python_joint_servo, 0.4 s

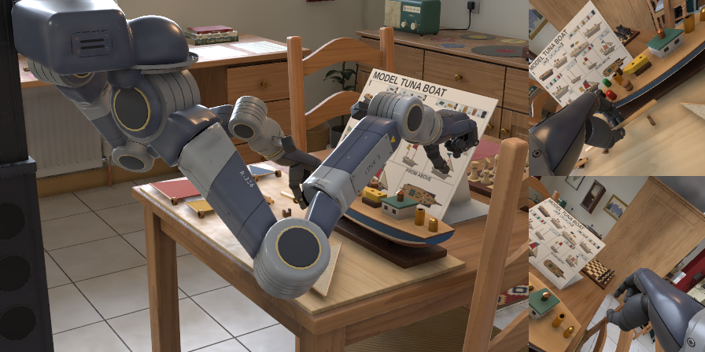R joints 62 53 -61 97 51 -50 1, 615 -276 230, 48 13 -87, 84 22 50, 13, tips 15 27 124, 15 67 125, 6 43 74, -10 41 66, -22 39 60. L joints 23 43 -73 97 8 -82 56, 523 35 69, 9 -2 -100, -100 1 -9, 5, tips 15 -37 124, 24 -58 125, 6 -57 126, -10 -42 56, -22 -42 51. Torso joints 522. Base. Camera -359 -1230 651, 50 81 -32, 85 -52 -1
right.servo_j([1.086, 0.927, -1.063, 1.694, 0.895, -0.877, 0.016])
right.gripper.move(0.013)
right.move_thumb(0.015, 0.027, 0.124)
right.move_index(0.015, 0.067, 0.125)
right.move_middle(0.006, 0.043, 0.074)
right.move_ring(-0.010, 0.041, 0.066)
right.move_little(-0.022, 0.039, 0.060)
left.servo_j([0.403, 0.742, -1.278, 1.688, 0.132, -1.428, 0.976])
left.gripper.move(0.005)
left.move_thumb(0.015, -0.037, 0.124)
left.move_index(0.024, -0.058, 0.125)
left.move_middle(0.006, -0.057, 0.126)
left.move_ring(-0.010, -0.042, 0.056)
left.move_little(-0.022, -0.042, 0.051)
torso.move(0.522)
base.move(0.000, 0.000, 0.000)

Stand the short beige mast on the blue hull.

right.gripper.move(0.014)
right.move_index(0.015, 0.066, 0.125)
right.move_little(-0.021, 0.039, 0.059)
left.servo_j([0.315, 0.837, -1.065, 1.680, 0.377, -1.409, 0.953])
left.gripper.move(0.000)
left.move_thumb(0.016, -0.049, 0.120)
left.move_index(0.023, -0.053, 0.123)
left.move_middle(0.006, -0.051, 0.122)
left.move_ring(-0.011, -0.043, 0.056)
left.move_little(-0.021, -0.041, 0.052)
